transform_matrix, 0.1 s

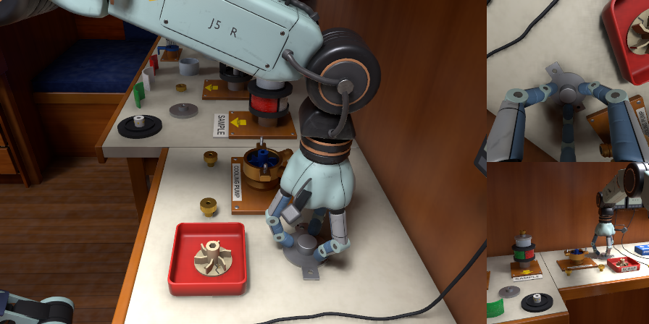R 615 -190 24, -1 0 -100, -31 95 0, 38, tips 0 -27 146, 23 14 146, -23 14 146. Camera 436 -530 410, 19 80 -56, 98 -22 2
matrix: -0.950 -0.312 -0.010 0.615 -0.312 0.950 -0.002 -0.190 0.010 0.001 -1.000 0.024; gripper: 0.038; thumb: 0.000 -0.027 0.146; index: 0.023 0.014 0.146; middle: -0.023 0.014 0.146

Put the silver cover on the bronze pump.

matrix: -0.949 -0.314 -0.009 0.615 -0.314 0.949 -0.002 -0.190 0.009 0.001 -1.000 0.021; middle: -0.023 0.013 0.146
